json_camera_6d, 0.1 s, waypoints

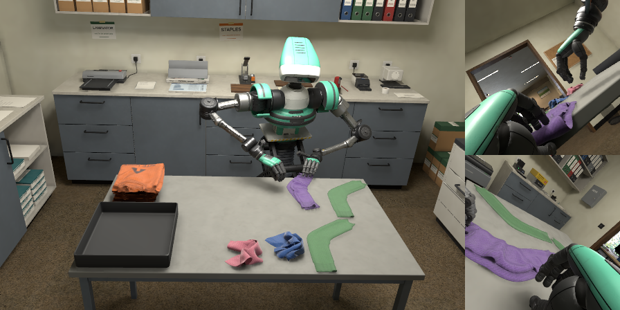R 230 114 1968, 28 93 22, 79 -10 -61, 20, tips 15 29 124, 21 65 125, 4 65 125, -13 65 122, -28 68 110. L 385 111 2101, -34 85 -40, 20 49 85, 26, tips 15 -27 124, 21 -68 125, 4 -68 125, -13 -68 122, -27 -70 109. Base. Camera 1012, 3 -90 -44
{"right": {"position": [0.230, 0.114, 1.968], "rotation": [0.545, -0.348, 0.763, 0.789, -0.095, -0.607], "gripper": 0.020, "thumb": [0.015, 0.029, 0.124], "index": [0.021, 0.065, 0.125], "middle": [0.004, 0.065, 0.125], "ring": [-0.013, 0.065, 0.122], "little": [-0.028, 0.068, 0.110]}, "left": {"position": [0.385, 0.111, 2.101], "rotation": [-0.919, -0.204, 0.336, 0.203, 0.485, 0.850], "gripper": 0.026, "thumb": [0.015, -0.027, 0.124], "index": [0.021, -0.068, 0.125], "middle": [0.004, -0.068, 0.125], "ring": [-0.013, -0.068, 0.122], "little": [-0.027, -0.070, 0.109]}, "base": [0.000, 0.000, 0.000]}

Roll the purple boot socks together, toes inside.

{"right": {"position": [0.229, 0.114, 1.968], "rotation": [0.552, -0.349, 0.757, 0.784, -0.091, -0.614], "gripper": 0.021, "thumb": [0.015, 0.030, 0.124], "index": [0.021, 0.065, 0.125], "middle": [0.004, 0.065, 0.125], "ring": [-0.012, 0.066, 0.121], "little": [-0.028, 0.068, 0.109]}, "left": {"position": [0.386, 0.110, 2.101], "rotation": [-0.920, -0.202, 0.337, 0.207, 0.479, 0.853], "gripper": 0.023, "thumb": [0.015, -0.029, 0.124], "index": [0.021, -0.066, 0.125], "middle": [0.004, -0.066, 0.125], "ring": [-0.013, -0.064, 0.122], "little": [-0.028, -0.066, 0.109]}, "base": [0.001, 0.000, 0.000]}
